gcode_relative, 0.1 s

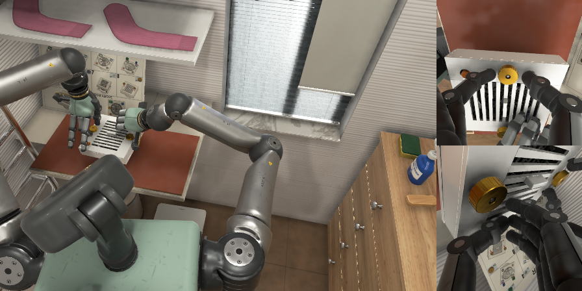R 574 133 126, 47 64 -61, -31 76 57, 0, tips 0 -9 144, 23 5 147, 0 6 148, -23 1 146. L 552 235 124, 0 0 -100, 97 -24 0, 32, tips 0 25 145, 23 -99 133, 0 -24 147, -23 -100 131. Base. Camera -184 -181 944, 63 -1 -77, 2 -100 2

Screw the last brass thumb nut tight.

T1 G91 G1 X-0.5 Y-0.5 Z-0.9
T2 G91 G1 X0.6 Y0.8 Z0.5 A0.1 B0.4 C10.9 S32.3
T2 M100 (index) 0.0 -1.2 -1.1
